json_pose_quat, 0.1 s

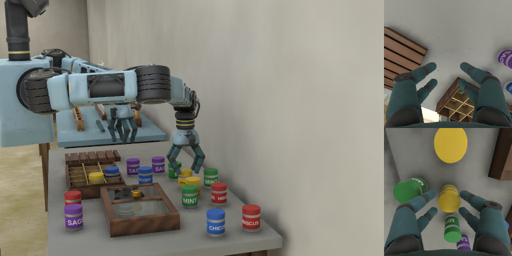R 515 -151 66, 0 0 -100, -98 21 0, 43, tips 19 -29 131, 19 29 131, -19 29 131, -19 -29 131. L 438 216 105, 0 0 -100, 31 -95 0, 42, tips 19 30 131, 19 -29 131, -19 -29 131, -19 29 131. Base. Camera -191 -1530 502, 46 87 -19, 88 -47 -1
{"right": {"position": [0.515, -0.151, 0.066], "rotation": [0.001, 0.629, -0.777, 0.002], "gripper": 0.043, "thumb": [0.019, -0.029, 0.131], "index": [0.019, 0.029, 0.131], "middle": [-0.019, 0.029, 0.131], "ring": [-0.019, -0.029, 0.131]}, "left": {"position": [0.438, 0.216, 0.105], "rotation": [0.000, -0.988, -0.156, -0.002], "gripper": 0.042, "thumb": [0.019, 0.030, 0.131], "index": [0.019, -0.029, 0.131], "middle": [-0.019, -0.029, 0.131], "ring": [-0.019, 0.029, 0.131]}, "base": [0.000, 0.000, 0.000]}

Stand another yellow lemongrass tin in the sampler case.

{"right": {"position": [0.516, -0.151, 0.062], "rotation": [0.000, 0.629, -0.777, 0.002], "index": [0.019, 0.030, 0.131], "ring": [-0.019, -0.030, 0.131]}, "left": {"gripper": 0.043, "index": [0.019, -0.030, 0.130], "middle": [-0.019, -0.030, 0.131], "ring": [-0.019, 0.030, 0.131]}}
